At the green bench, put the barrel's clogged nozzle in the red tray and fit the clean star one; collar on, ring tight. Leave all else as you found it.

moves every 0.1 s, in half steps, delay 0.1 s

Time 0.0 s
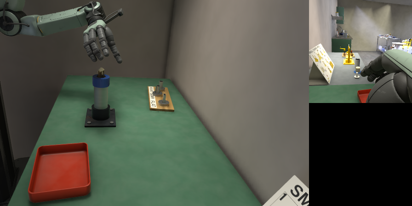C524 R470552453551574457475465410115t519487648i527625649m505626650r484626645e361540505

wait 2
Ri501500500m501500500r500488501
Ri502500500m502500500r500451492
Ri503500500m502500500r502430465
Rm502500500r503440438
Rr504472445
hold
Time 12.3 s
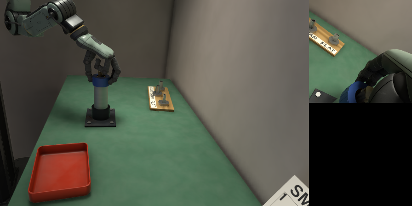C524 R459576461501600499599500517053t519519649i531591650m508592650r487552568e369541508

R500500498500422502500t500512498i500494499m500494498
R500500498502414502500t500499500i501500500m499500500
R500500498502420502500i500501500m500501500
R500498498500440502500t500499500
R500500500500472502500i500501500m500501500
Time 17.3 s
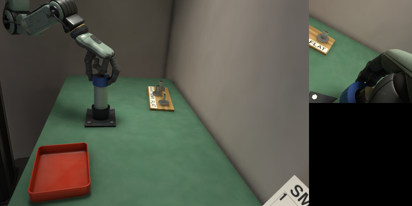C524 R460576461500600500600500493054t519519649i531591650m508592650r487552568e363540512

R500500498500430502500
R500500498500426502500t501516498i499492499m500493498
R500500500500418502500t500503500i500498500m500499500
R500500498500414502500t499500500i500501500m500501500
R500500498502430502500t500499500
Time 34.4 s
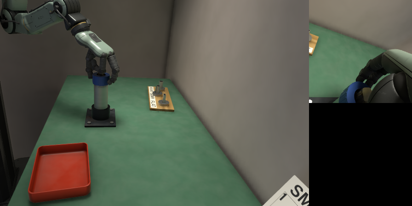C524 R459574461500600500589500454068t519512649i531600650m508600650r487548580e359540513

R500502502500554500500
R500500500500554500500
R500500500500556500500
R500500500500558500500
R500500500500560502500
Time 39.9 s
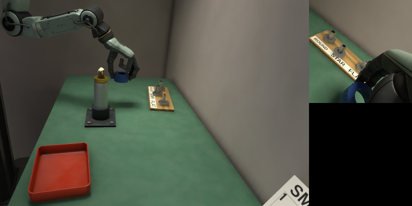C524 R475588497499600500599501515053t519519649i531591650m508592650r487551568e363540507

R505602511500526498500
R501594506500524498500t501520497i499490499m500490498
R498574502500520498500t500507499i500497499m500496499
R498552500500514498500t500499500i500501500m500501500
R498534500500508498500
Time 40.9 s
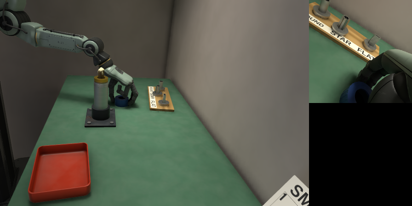C524 R476612498500600500600500493063t519514649i531596650m508597650r487551568e361540506

Rt500496500r500497508
Rr500498507
R500496500t500505500i500496500m500496500r500499506
R500486500t501505500i500498500m500497499r500500503
R500472500t500501500i501500500m500499500r500500502
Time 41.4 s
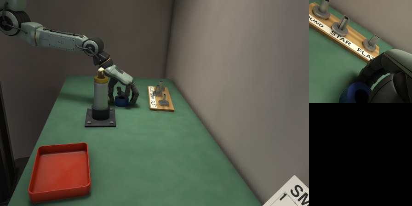C524 R476612498500600500600500494068t519512649i530600650m508600650r487548579e361540506

R500458500t500501500i500498500m500498500
R500440498t500504500m500497500
R499422496500504500500t500501500i500499500m500499500
R496410493500508500500t500501500i500499500m500499500
R493408487500508500500t500499500m500501500
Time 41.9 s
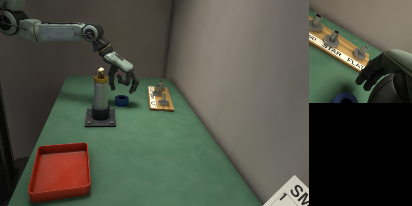C524 R475592498501600500600499490063t519515649i531598650m508597650r487548580e359540507

R489408478500508500500
R487412468500508500500
R483418459500506500500
R479424449500506500500
R474432438500508500500
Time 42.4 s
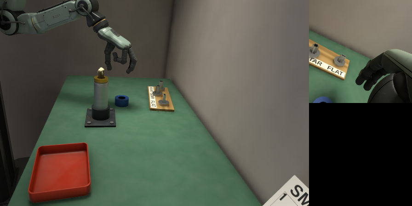C524 R472571489502600500599498484063t519515649i531597650m508598650r487548580e360540507

R470444429498508500500
R466458421498508500500
R465474416500508500500
R466494420500508502500
R474516436498506502500
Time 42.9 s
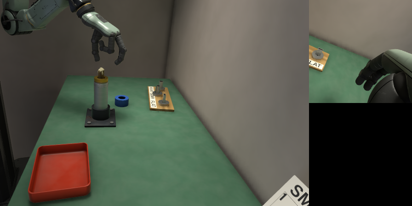C524 R461559467503600500597497476063t519515649i531597650m508598650r487548580e364540510

R483538459498504500500
R492558481
R497562497t500503500i500497500m500497500
R500550500t500507500i500493500m500493500
R500532500t500510500i500490500m500490500
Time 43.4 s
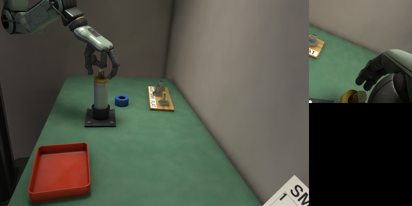C524 R459571461502600500597498475061t519516649i531596650m508597650r487548580e361540513

Rt500511500i500490500m500489500
R500502500t500503500i500495500m500495500
Rt500499500i500499500m500499500
Rt500505499i500497499m500499499r500501499
Rt501511498i499495499m500496498r500500497
Rt501515497i499493498m500494498r500500496
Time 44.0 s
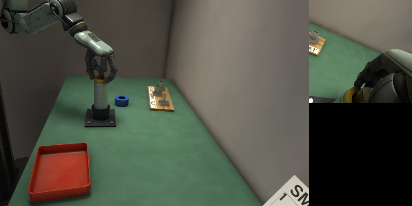C524 R459574461502600499597497474044t519524649i531587650m508587650r487549578e360540513

R500490500
R500474500t501514498i499491499m500493499r500500496
R500454500
R500434500i499491499r500500497
R504434509m500494498r500501497
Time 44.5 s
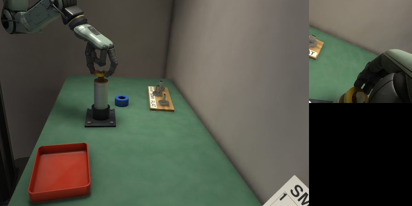C524 R459567461503600499597497474043t519524649i531587650m508586650r487548573e361540513

R515450531
R525472556r500501497
R533496575
R537518582r500501498
R537538582
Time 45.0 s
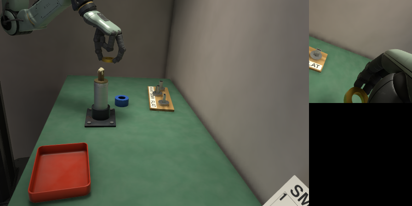C524 R466560477502600499597498474043t519524649i531587650m508586650r487550569e362540508

R533554575r500502499
R529568565
R524580554
R517590541
R513594530
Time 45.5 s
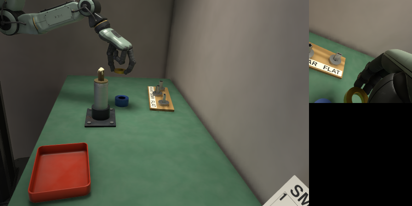C524 R474579494502600499597498474043t519524649i531587650m508586650r487552568e359540506

R508594519
R503584512
R501560504
R500536500
R500514498
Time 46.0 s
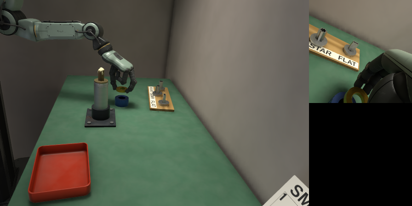C524 R476598497502600499597498474043t519524649i531587650m508586650r487552568e358540506

hold
hold
R501514504
R500526510t501511498i500494499m500496499
R500530508t500504500i500498500m500499500
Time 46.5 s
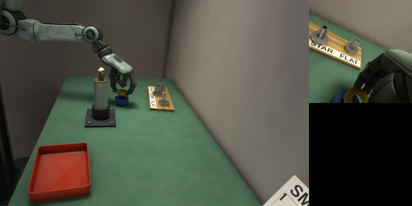C524 R475601498502600499597498474043t519524649i531587650m508586650r487552568e358540506

R500524502t500499500i500501500m500501500
R500514500
Ri500501500m500501500
Rt500499500i500501500m500501500
Rt500497500i500503500m500503500
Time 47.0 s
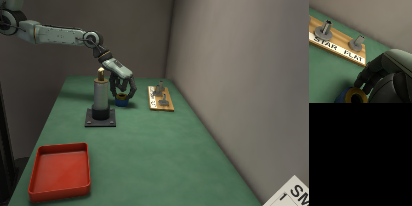C524 R476605498503600499597497474047t519522649i531589651m508588650r487552568e358540506

Rt500493500i500507500m500506500r500499503
Ri500508500m500508500r500498507
Rr500497508
R500498500t500499500i500502500r500498507
R500480500r500499505
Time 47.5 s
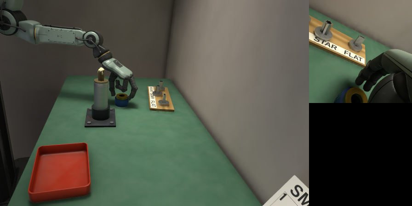C524 R476605498503600499597497474062t519515649i531597651m508596650r487548576e358540506

R500456500
R499430496500502500500
R496408493500506500500t501501500i500499500m500499500r500500501
R493398485500510502500t501505500i500495500m500495500
R490398474500510502500t500508500i500492500m500492500
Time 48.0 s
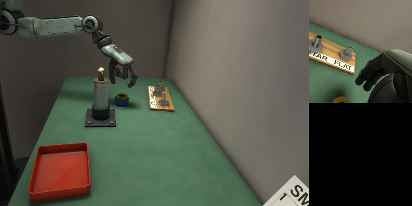C524 R475588497503600499596497471061t519516649i531596651m508596650r487548579e357540506

R485402460500510500500t500511500i500490500m500490500
R478410448500510500500t500510500m500495500
R471424433500508502500t500504500i500493500m500494500
R464436422498508502500t500503500
R460454413498510502500t500503499i499496499m500497499
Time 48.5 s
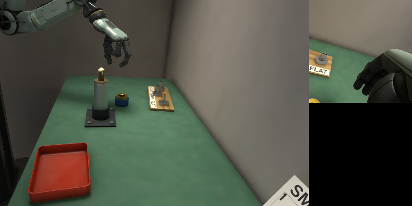C524 R469563483503600500593497463037t520528649i531584651m508585650r487548580e359540507

R461472406498510502500t500501500i500499500m500499500
R465494416498510500500t500501500
R473516434498508500500i500499500
R484540463t500504500i500495500m500496500
R493560487t500505500i500493500m500495500
